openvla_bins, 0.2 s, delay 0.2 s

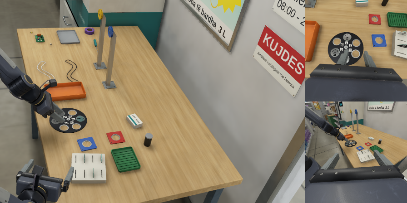R -299 195 1077, 6 -37 93, 98 19 1, 110. L -379 57 1506, 47 53 70, 33 64 -70, 47. Camera 1109, 18 -77 -61

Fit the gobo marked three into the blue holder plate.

128 128 128 128 128 128 255 145 147 109 130 136 128 109
